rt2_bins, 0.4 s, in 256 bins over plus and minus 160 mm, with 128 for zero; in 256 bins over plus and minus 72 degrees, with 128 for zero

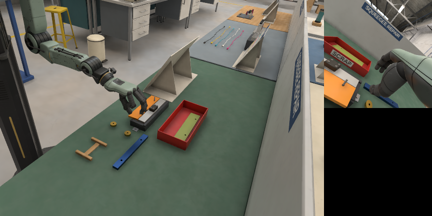R 400 -415 119, 27 -37 -89, 56 -69 46, 54, tips 19 20 149, 31 92 150, 8 92 150, -13 49 79. Base. Camera 118 -1179 712, 38 72 -57, 91 -41 10

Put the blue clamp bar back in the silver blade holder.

0 100 67 122 139 136 128 136 128 128 128 128 128 128 128 128 128 128 128 128 128 128 128
